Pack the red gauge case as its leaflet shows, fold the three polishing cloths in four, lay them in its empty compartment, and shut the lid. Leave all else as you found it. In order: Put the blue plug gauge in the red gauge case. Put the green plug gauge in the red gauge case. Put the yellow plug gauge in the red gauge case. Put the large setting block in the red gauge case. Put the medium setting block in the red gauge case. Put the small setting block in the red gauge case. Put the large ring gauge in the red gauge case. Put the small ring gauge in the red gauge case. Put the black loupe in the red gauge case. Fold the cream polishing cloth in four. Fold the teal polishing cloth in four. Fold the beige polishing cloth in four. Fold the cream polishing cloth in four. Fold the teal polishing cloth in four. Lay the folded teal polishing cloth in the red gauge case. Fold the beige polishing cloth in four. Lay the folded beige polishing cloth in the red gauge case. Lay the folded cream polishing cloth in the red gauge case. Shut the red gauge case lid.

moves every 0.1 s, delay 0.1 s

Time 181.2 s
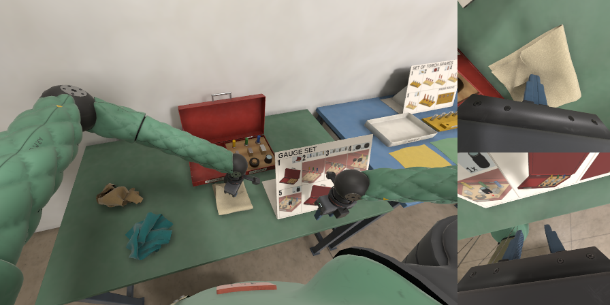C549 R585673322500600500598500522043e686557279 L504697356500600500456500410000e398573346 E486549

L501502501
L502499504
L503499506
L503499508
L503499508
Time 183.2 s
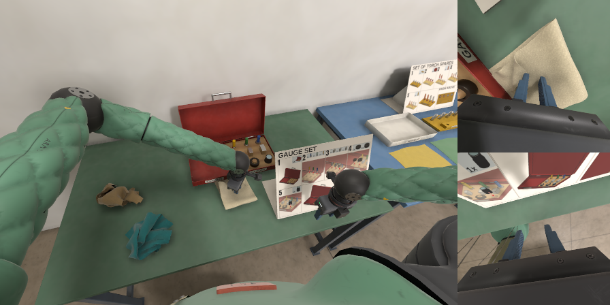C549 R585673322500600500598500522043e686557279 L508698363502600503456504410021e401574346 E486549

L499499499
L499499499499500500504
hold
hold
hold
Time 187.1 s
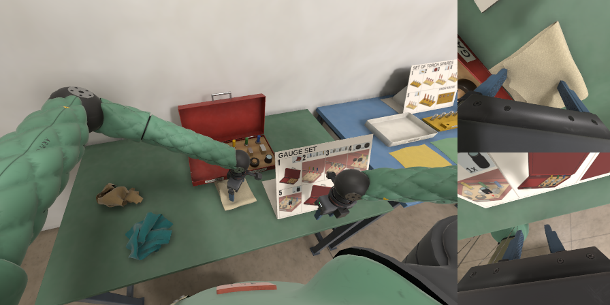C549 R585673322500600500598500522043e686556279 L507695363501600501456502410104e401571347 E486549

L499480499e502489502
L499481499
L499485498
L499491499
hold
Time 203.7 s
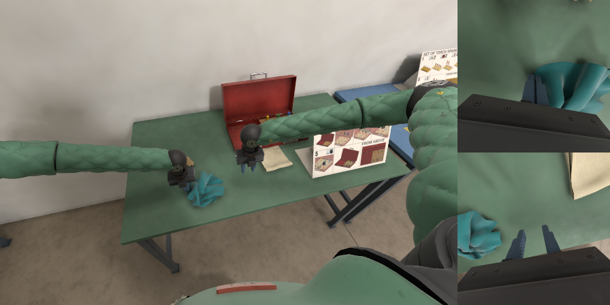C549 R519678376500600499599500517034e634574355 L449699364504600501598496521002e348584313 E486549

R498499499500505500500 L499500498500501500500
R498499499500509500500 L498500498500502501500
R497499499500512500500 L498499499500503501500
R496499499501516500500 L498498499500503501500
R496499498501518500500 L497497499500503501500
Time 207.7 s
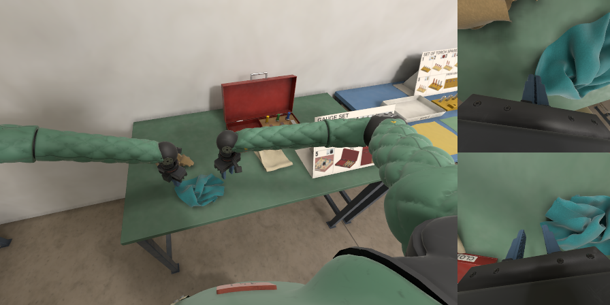C549 R496685375498600499421498439031e618603356 L440690365500600500589500455002e345569313 E486549

R492502497500519500500 L498497499500503500500
R491501498500519500500 L498498499500504500500
R491502498499518500500 L499498499
R492502498500516500500 L499497499500503500500
R494501498500514501500 L499497499
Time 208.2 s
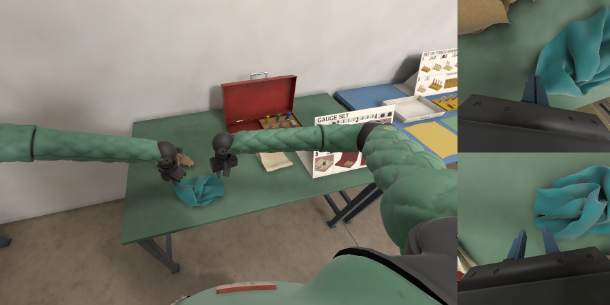C549 R491687374497600499405497470031e615609355 L439689365500600500587500450002e344568313 E486549

R496500498500510501500 L499498499500502500500
R497500498500507500500e494502503
hold
hold
hold
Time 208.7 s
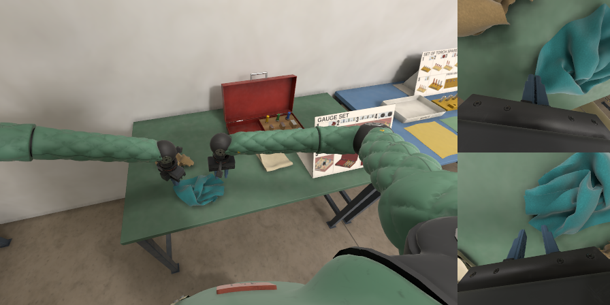C549 R489687374496600499401496483031e614609355 L439688365500600500585500448002e344568313 E486549

hold
hold
R499498498 L499499498
hold
L499499498
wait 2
R500504498
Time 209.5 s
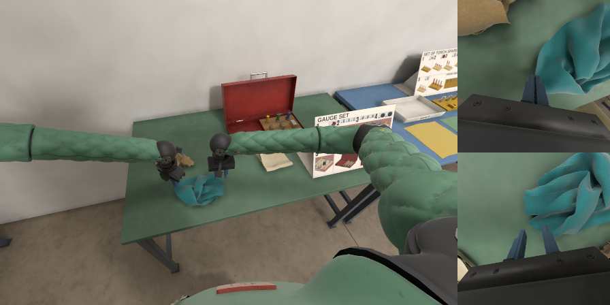C549 R489687374497600499402496483031e614609355 L439688365500600500585500448002e344568312 E486549

R501510497
R501515497
R501517497
R500516498
R500514499
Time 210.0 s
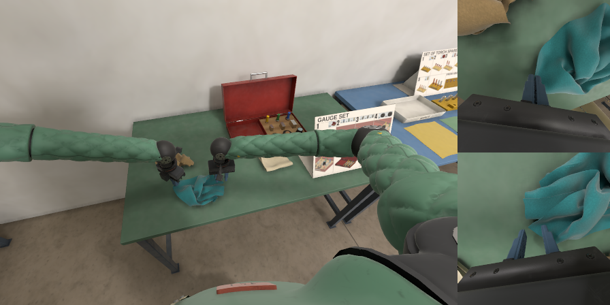C549 R490694373497600499402496483031e613613354 L439688365500600500585500448002e344568312 E486549

R500510499
R500507499
R500504499
R500502499
hold
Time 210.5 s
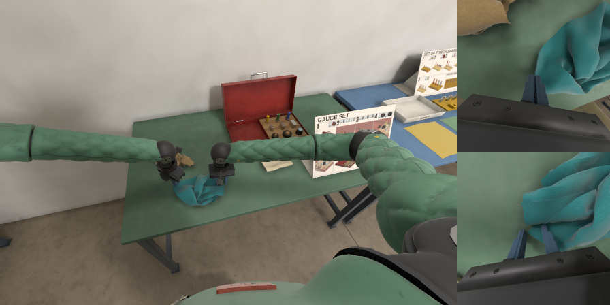C549 R489699373496600499402496483031e613615353 L439688365500600500585500448002e344568312 E486549

hold
R501502499500500500494
hold
hold
hold
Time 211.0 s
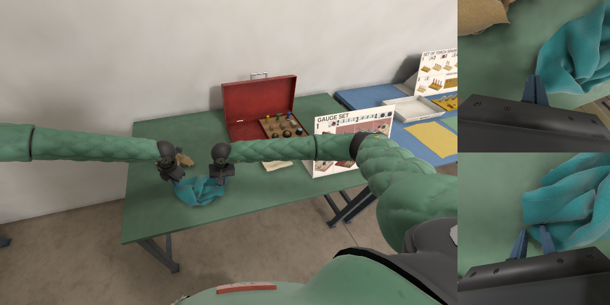C549 R489699373496600499402496483025e613615353 L439688365500600500585500448002e344568313 E486549

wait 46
R501502499500500499492
hold
hold
R501502499500500499490
hold
R501502499500501500510
hold
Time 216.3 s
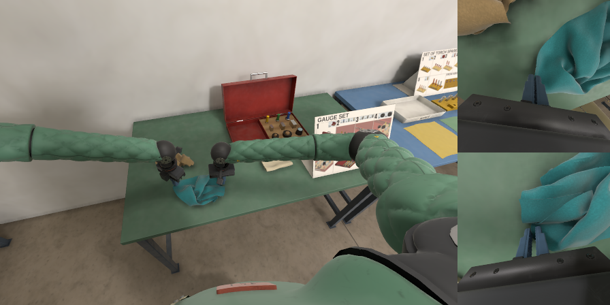C549 R489698373496600499402496483009e613615353 L439688365500600500585500448002e344568313 E486549

hold
R501502498500500499492
hold
hold
hold
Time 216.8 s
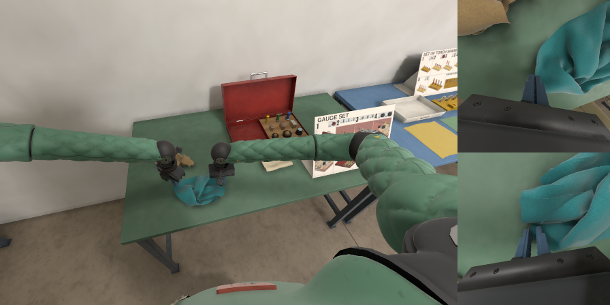C549 R489699373496600499401496483011e613615353 L439688365500600500585500448002e344568313 E486549

R501502499500500500495
hold
R501502499500500499497
hold
hold
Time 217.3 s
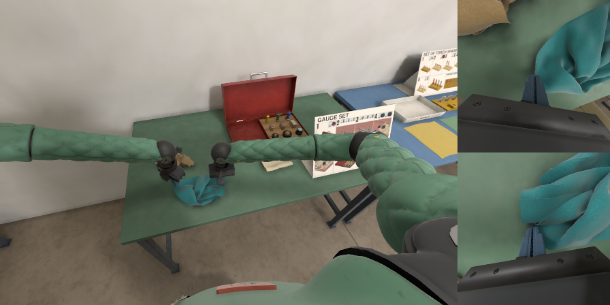C549 R489698373496600499402496483002e613615353 L438688365500600500585500448002e344568313 E486549

hold
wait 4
R501500499500498500500 L500497499501501500500
R502498500500496500500 L501496499501502500500
R502494501501492499500 L501494499500504500500
R503489502501489499500 L502492499500506500500
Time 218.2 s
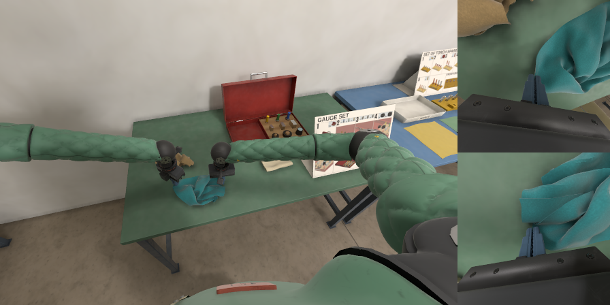C549 R490698373497600499402496479002e613613354 L439687365500600501584500446002e344567312 E486549

R503485502501486499500 L502490499500507500500
R503484502500484499500 L503489499500508500500e504493505
R502483503500483499500 L503488499500509500500e505491506
R502483504500483499500 L503488500500509500500
R503484504501484499500 L502489499500508500500
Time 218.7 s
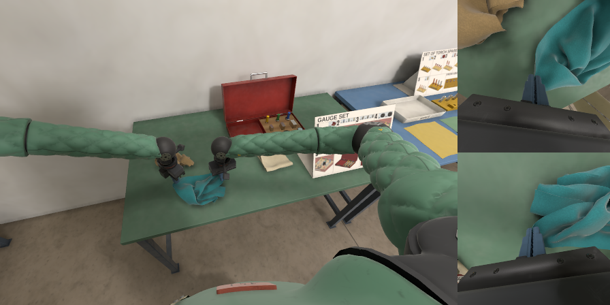C549 R491691375499600499412498453002e614607357 L440683365500600500576500435002e344562313 E486549

R503483504501483499500 L502488499500508500500
R503483502500483500500e499485507 L502487499500508500500
R503482501500484501500 L502486499501508499500
R504481501501484502500 L502485498501508498500
R504480500501483502500 L502484497501508498500
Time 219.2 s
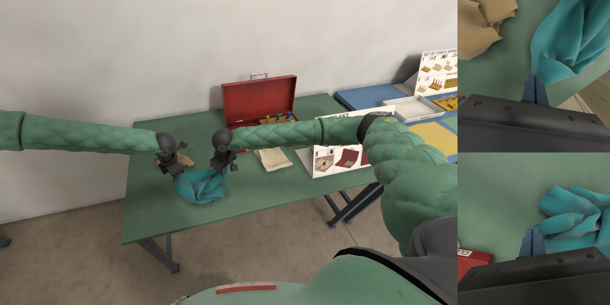C549 R493682377498600500431499428002e616599359 L441677365501600501565500424002e343558312 E486549

R504479499501483503500 L501482498502508498500
R504479499501484503500 L501482497502508497500
R505479499501484503500 L502482497501507497500
R504479499501483503500 L501483497501507497500e497493497
R504480500501483503500 L501483497502508497500
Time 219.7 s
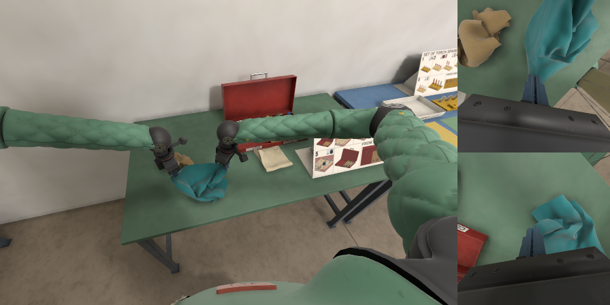C549 R495672377493600501456498410002e623592358 L442667364506600503554499416002e340553309 E486549

R504480499500484503500 L502482497502508497500
R504479498501484504500e507485500 L502481497501507497500
R505479498501484504500e508486499 L501482497501507497500
R505479498501483503500 L501482497502508497500
R504479498501483503500 L501483497502508497500
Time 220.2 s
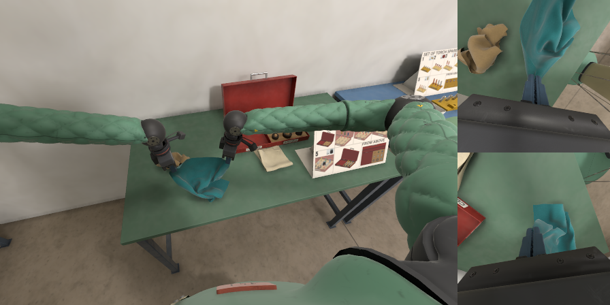C549 R498661377486599500486498401002e629584357 L443658363512599505541499409002e336549305 E486549

R504479499501484503500 L501482497501507497500
R504480498500484503500 L501482497501507497500
R506479497500485503500 L503481495502507497500e497493496
R508478495500487504500 L505480494502506496500
R511476491500490505500 L508478490502505496500
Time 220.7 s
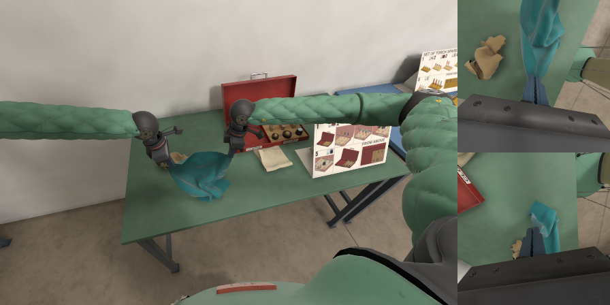C549 R501650377481598496515499401002e635579354 L444649362519598506529500404002e333545301 E486549

R515475488500493505500 L512477486501503495500
R517473484499496506500 L516474484502502494500
R520471482498498507500 L518471482502501493500
R522471482498499507500 L519471481502500493500e496496494
R522471481498500507500e528486475 L520471480501500493500e497494495
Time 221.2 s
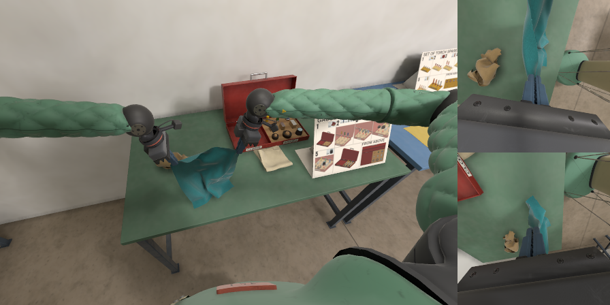C549 R510636370470595493525500403002e650573342 L452635355529595508525501403002e329542296 E486549

R522471481498500507500e527485474 L520472480501501492500e497496495
R522471481498500507500 L519471480502501492500
R521471481498500507500 L519471480502500493500
R520471481498500507500 L519472480502500493500
R519474482498499506500 L517475482501500493500
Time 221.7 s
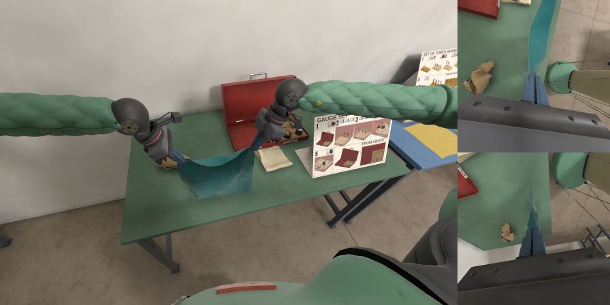C549 R522621360458590490524501403002e666565325 L462620345541590511525501403002e326539293 E486549

R515479485498499505500 L514479485501500494500
R510485490499500503500 L509485489501501496500e501496500
R506490494499500502500 L505490493e500497501
R503494496 L502494496500500499500e501500502
hold
